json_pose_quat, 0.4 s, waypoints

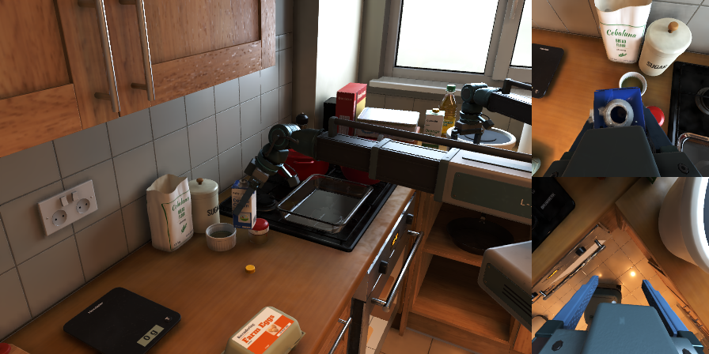R 794 -169 125, 0 0 -100, 0 -100 0, 80. L 611 675 159, 24 45 -86, 89 -46 0, 54. Camera -406 865 718, 88 -23 -42, -25 -97 -1
{"right": {"position": [0.794, -0.169, 0.125], "rotation": [0.000, 1.000, 0.000, -0.001], "gripper": 0.080}, "left": {"position": [0.611, 0.675, 0.159], "rotation": [0.138, -0.824, -0.500, -0.227], "gripper": 0.054}}

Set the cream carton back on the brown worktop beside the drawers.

{"left": {"position": [0.560, 0.752, 0.159], "rotation": [0.159, -0.781, -0.564, -0.215], "gripper": 0.051}}
